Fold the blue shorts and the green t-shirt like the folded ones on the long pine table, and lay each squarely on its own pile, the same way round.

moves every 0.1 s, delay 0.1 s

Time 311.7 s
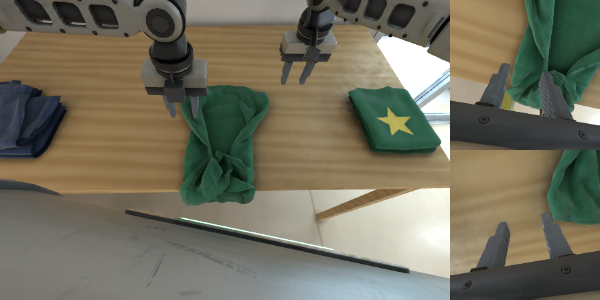C562 R552598355500600500400500500042e587533292 L478590321496600500600504502040e412527309 E511562

L466503530500501498500e476501482
L469507532e485500488
L469510532
L470512533
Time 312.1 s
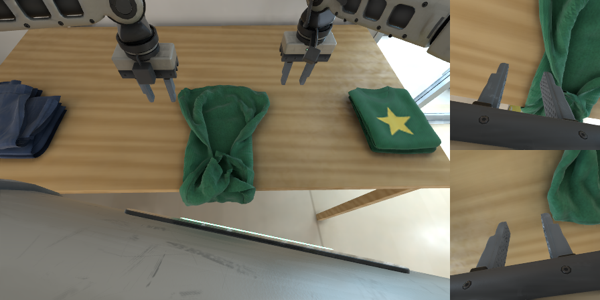C562 R552598355500600500400500500042e587532292 L464592334500600500600500501043e400527301 E511562

L470514534
L471514534
L473512532
L483507519
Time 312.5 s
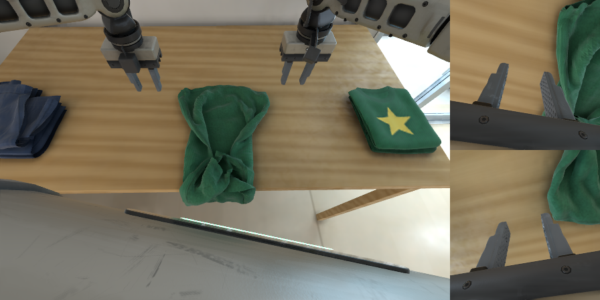C562 R552598355500600500400500500042e587532292 L451597348500600500600500501043e399529300 E511562

L494502507
hold
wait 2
R501500499 L502500500 B500500502
R503500499500501500500 L503500501 B500500505
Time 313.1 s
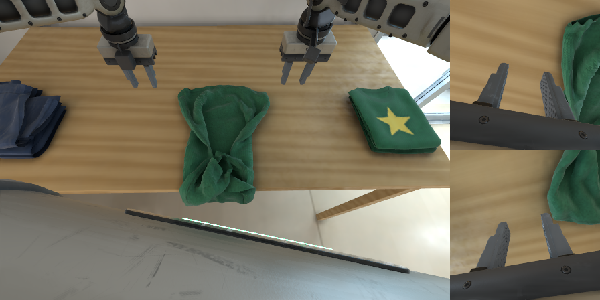C562 R552598355500600500400500500042e587532292 L448598352500600500600500501043e399530300 E511562

R504500499 L504500502500501500500 B500500508
R505500498500501500500 L505500502 B500500512
R507500497500501500500 L507500503500502500500 B500500515
R510500496500502500500 L510500503500502500500 B500500518
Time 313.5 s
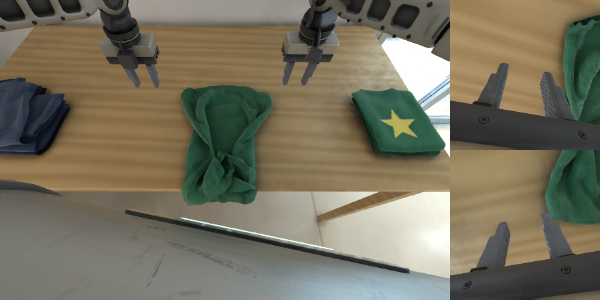C562 R553598354500600500400500502042e588532292 L450598352500600500600500500043e400530301 E511562

R513500495500503500500 L512500504500503500500 B500500519
R515500494500503500500 L514500505500503500500 B500500521
R516500493500504500500 L517500506500504500500 B500500522
R517500492500504500500 L518500506500504500500 B500500523
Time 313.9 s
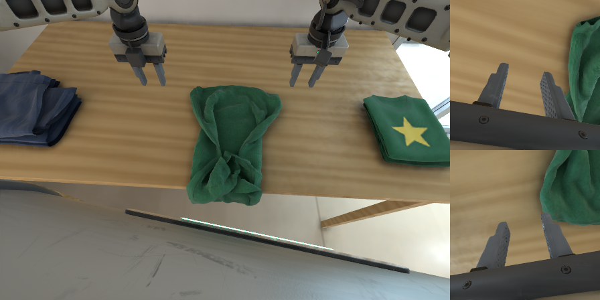C562 R558598352500600500400500505042e593532290 L454598354500600500600500496043e404530304 E511562

R518500491500504500500 L519500507500504500500e516499511 B500500522
R519500491500504500500 L520500506500504500500e515496510 B500500521
R519500491500504500500 L520500506500504500500e515498509 B500500520
R518500491499504500500 L519500505500504500500 B500500519
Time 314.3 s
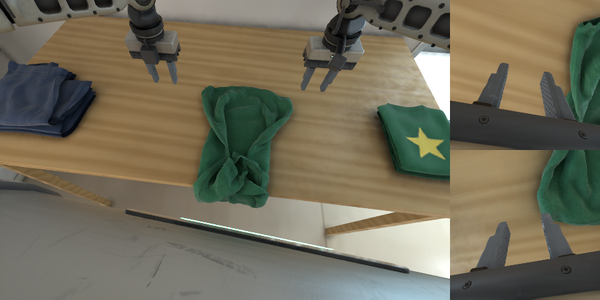C562 R566598348500600500401500511042e600532286 L463598357500600500599500490043e411530309 E511562

R516499491500504500500 L518499505500504500500 B500500516
R515501491500504500500 L516500504500503500500 B500500513
R514500492500503500500 L515500503500503500500 B500500510
R511500493500502500500 L513500502500503500500 B500500507
